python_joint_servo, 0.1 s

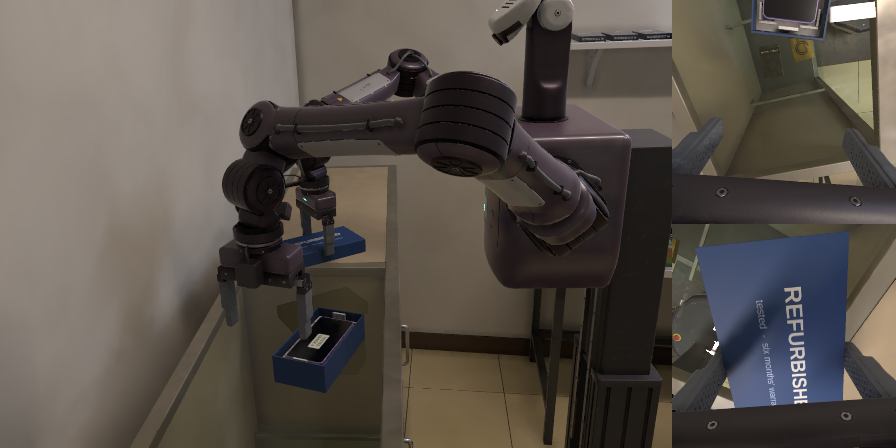R joints 125 40 -124 104 -74 23 116, 485 -212 94, 0 -1 -100, 54 -84 1, 102. L joints 141 43 -135 98 -79 33 27, 495 287 170, 0 0 -100, -95 30 0, 110. Torso joints 795. Base. Camera 304 1051 605, 10 -93 -35, -99 -9 -5
right.servo_j([2.185, 0.699, -2.172, 1.818, -1.291, 0.394, 2.030])
right.gripper.move(0.102)
left.servo_j([2.453, 0.747, -2.362, 1.713, -1.372, 0.577, 0.467])
left.gripper.move(0.110)
torso.move(0.795)
base.move(0.000, 0.000, 0.000)

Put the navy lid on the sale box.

right.servo_j([2.155, 0.582, -2.110, 1.834, -1.259, 0.407, 2.058])
right.gripper.move(0.100)
